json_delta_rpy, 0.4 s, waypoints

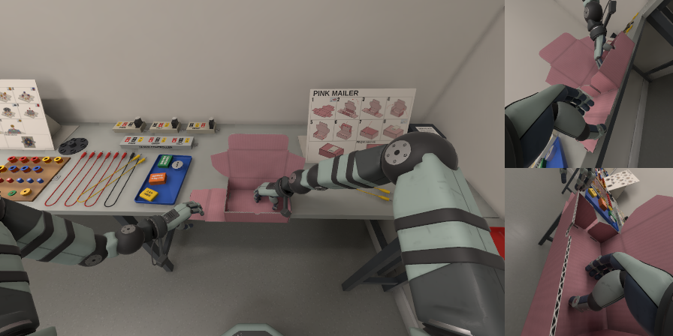R 541 -48 815, 1 0 -100, 52 85 0, 52, tips 12 7 104, 18 72 105, 4 71 105, -10 73 102. L 466 186 840, 36 -31 -88, -64 61 -47, 37, tips 12 -14 104, 17 -64 105, 4 -64 105, -10 -64 103. Base. Head 0 47. Camera 130 2 1446, 68 0 -73, 0 -100 0

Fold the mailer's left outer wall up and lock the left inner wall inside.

{"right": {"position": {"x": -3.0, "y": -3.9, "z": -14.1}, "rotation": {"roll": 0.2, "pitch": 0.3, "yaw": 0.0}, "grip": 0.66, "thumb": {"thumb_x": 0.1, "thumb_y": -0.3, "thumb_z": 0.5}, "index": {"index_x": -0.1, "index_y": -0.4, "index_z": 0.1}, "middle": {"middle_x": -0.3, "middle_y": 2.0, "middle_z": 0.8}, "ring": {"ring_x": 0.0, "ring_y": -0.5, "ring_z": 0.0}}, "left": {"position": {"x": -0.6, "y": 13.5, "z": -19.5}, "rotation": {"roll": -9.6, "pitch": -9.9, "yaw": 10.4}, "grip": 0.29, "thumb": {"thumb_x": 0.4, "thumb_y": -13.1, "thumb_z": -2.1}, "index": {"index_x": 0.0, "index_y": 8.3, "index_z": -1.4}, "middle": {"middle_x": 0.0, "middle_y": 2.9, "middle_z": -0.2}, "ring": {"ring_x": 0.0, "ring_y": 2.6, "ring_z": 0.0}}, "base": {"forward": 0.1, "left": -0.1, "turn_left": 0.0}}
